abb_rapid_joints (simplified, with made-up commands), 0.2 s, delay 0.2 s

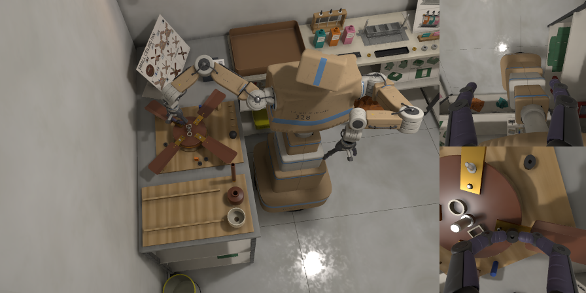R joints 62 137 -91 86 -69 23 165, -70 -694 88, 0 0 -100, -52 -86 0, 16, tips 0 -17 130, 0 16 131. L joints 115 9 -88 119 -84 22 -68, 282 92 152, 0 0 -100, 0 -100 0, 126, tips 0 75 146, 0 -74 147. Torso joints 455. Base. Camera 971 -473 1754, -46 -1 -89, 11 99 -7
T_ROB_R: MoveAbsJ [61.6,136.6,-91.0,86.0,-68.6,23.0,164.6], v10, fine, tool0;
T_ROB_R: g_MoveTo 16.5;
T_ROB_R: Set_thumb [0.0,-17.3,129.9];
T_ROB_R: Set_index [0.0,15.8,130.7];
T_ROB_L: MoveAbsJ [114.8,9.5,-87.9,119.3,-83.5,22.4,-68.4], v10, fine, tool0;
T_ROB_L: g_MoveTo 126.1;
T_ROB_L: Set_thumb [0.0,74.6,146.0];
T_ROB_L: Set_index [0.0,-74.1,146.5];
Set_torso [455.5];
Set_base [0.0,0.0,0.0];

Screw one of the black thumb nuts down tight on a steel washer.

T_ROB_R: MoveAbsJ [60.9,136.6,-91.0,86.1,-68.1,23.3,162.6], v20, fine, tool0;
T_ROB_R: g_MoveTo 14.6;
T_ROB_R: Set_thumb [0.0,-17.8,129.9];
T_ROB_R: Set_index [0.0,16.3,130.7];
T_ROB_L: MoveAbsJ [114.8,9.4,-87.9,119.2,-83.5,22.4,-68.5], v10, fine, tool0;
Set_base [0.0,-0.1,0.0];
